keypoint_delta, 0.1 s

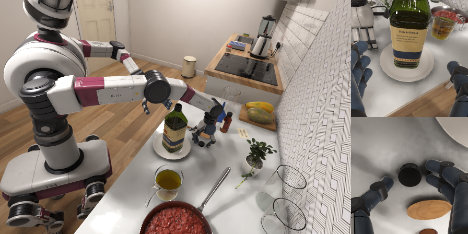R 234 665 672, 0 100 0, -80 0 61, 48, tips 0 -33 145, 23 32 146, 0 32 146, -23 102 129. L -26 519 745, 57 34 -74, -79 0 -61, 116, tips 0 68 145, 23 -66 146, 0 -66 146, -23 -66 146. Camera 683, 7 60 79, 99 -12 0

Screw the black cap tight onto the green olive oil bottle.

R500500500504500497497500503t500500500i500500500m500500500r500500500 L500500500497500498504500503t500500500i500500500m500500500r500500500
